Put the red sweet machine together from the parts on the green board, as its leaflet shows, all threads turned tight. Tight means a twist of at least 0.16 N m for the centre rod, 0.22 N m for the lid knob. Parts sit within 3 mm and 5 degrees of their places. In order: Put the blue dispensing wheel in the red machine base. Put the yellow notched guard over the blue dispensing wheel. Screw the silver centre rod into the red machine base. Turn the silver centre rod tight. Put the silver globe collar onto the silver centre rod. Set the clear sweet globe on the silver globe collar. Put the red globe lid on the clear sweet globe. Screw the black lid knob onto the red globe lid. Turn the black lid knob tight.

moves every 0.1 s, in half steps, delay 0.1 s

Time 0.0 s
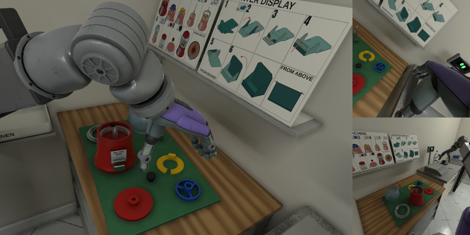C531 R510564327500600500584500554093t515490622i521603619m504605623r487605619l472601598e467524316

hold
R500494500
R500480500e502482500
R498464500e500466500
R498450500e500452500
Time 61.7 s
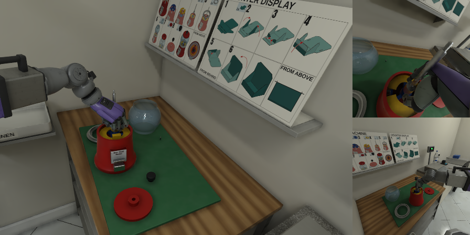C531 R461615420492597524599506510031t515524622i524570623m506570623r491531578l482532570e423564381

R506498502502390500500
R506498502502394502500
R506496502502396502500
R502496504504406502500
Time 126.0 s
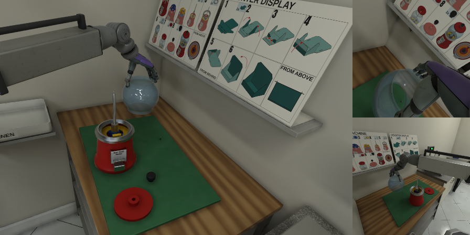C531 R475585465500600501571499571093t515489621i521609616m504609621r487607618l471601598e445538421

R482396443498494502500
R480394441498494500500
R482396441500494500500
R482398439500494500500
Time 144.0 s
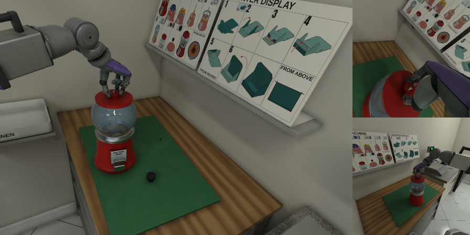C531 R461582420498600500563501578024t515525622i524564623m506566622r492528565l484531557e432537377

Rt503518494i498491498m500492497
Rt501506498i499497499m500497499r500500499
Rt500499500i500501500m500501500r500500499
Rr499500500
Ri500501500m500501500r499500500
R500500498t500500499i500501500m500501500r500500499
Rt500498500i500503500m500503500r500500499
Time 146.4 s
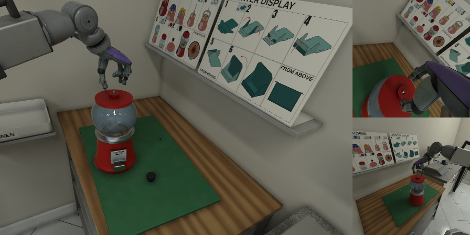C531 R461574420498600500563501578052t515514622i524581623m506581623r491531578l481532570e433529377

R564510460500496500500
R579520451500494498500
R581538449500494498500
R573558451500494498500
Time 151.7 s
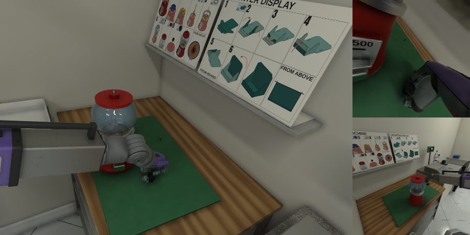C531 R498651398500600500554500584027t515523622i524566623m506566623r491531577l482532569e466594359

R500490500t502520494i498488497m500491497r501499496l502500496
R500476500r500499496l502500496
R498454500500498500500r500499496
R494430502500492502500r500499496l501499496
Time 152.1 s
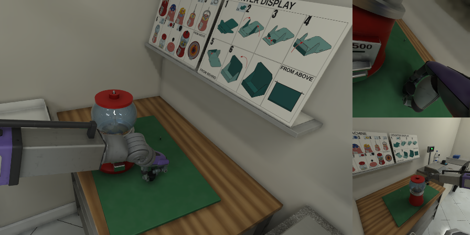C531 R498648398501600500554500584026t515524622i524565623m506566623r492530572l483531563e466590359

R488410505500486502500
R484396507500480500500r500499496l500500497
R481390509500476500500r500499496l500500497
R481388511500474500500
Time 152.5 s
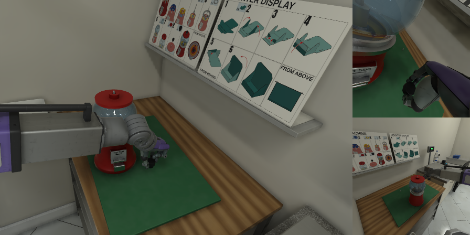C531 R496629399500600500545500589026t515524622i524565623m506566623r492528569l483530559e466573359

R479388513500474500500r500500496
R479390511500474502500
R479390511500474502500
R479390513500474502500
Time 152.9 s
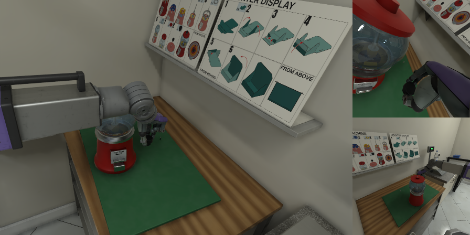C531 R492607402500600500528500596026t515524622i524565623m506566623r492528565l483530557e466554361

R475388516500474500500
R469392518502472500500
R457400525502470502500
R446410531500468502500t503520495r500501498l500501500
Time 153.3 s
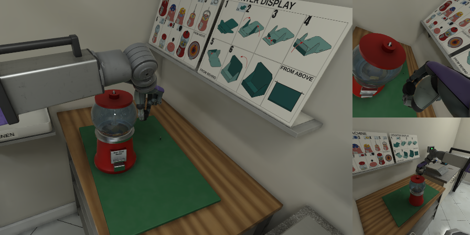C531 R486585405501600500509500600026t515524622i524565623m506566623r492528565l483530557e466536364

R433426542500468502500
R419444549500470502500
R415464551500472502500
R421482547500476502500
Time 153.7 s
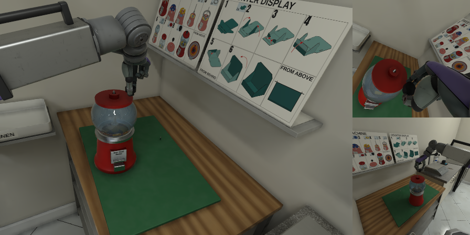C531 R472571414500600500488500599026t515524622i524565623m506566623r492529564l483531557e458526373

R440502536500482500500
R467520518
R486522507500496502500
R496512500
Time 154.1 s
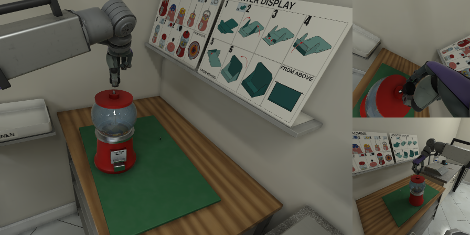C531 R461572421501600500477501597026t515524622i524565623m506566623r492529564l483531557e453528378

hold
hold
hold
hold
R500506496
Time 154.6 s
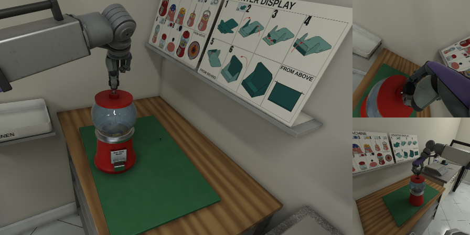C531 R461573421500600500477500597026t515524622i524565623m506566623r492529564l483531557e453529378

R500514496
R500516496
R500514498
hold
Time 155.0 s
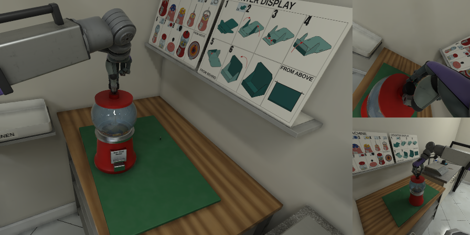C531 R461577420500600500477500597026t515524622i524565623m506565623r492529564l483531557e453531378

hold
hold
R500502498500524498500
R502502498500550498500
R502502498500576500500t503520494
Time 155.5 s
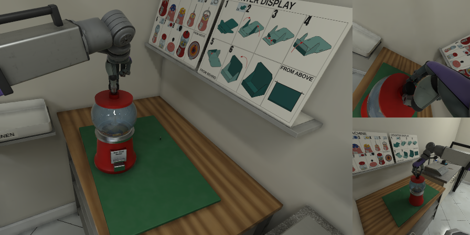C531 R461577420500600499487501599026t515524622i524565623m506565623r492529564l483531557e449531376

R502502498500592500500
R502502498500606500500
R502502498500612498500
R502502498500616498500
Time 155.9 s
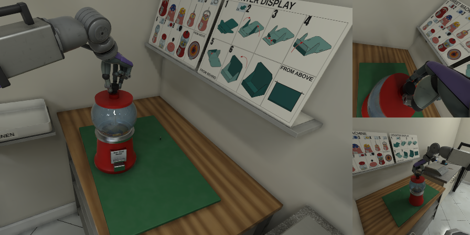C531 R461577420499600499550501586026t515524622i524565623m506565623r492529564l483531557e433532377

R502502496500616498500
R502502496500614498500
R500502496500610498500
R500502496498602498500
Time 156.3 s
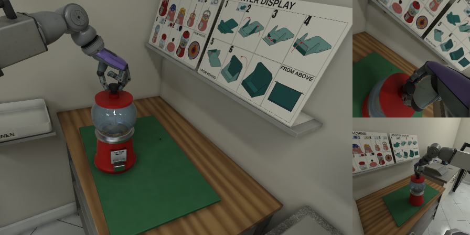C531 R462577420499600501597501524026t516524622i524565623m506565623r492529564l483531557e422532391

R500502496498592498500
R500502498498582498500
R500500498498576500500
R500500496498574500500
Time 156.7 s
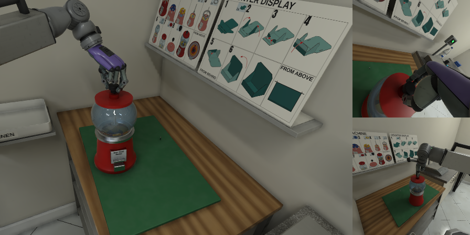C531 R461577420500600501593500463026t515524622i524565623m506565623r492529564l483531557e423531406

R500502496498572500500
R500502496498564500500
R500500498500554502500
R500500498500534502500
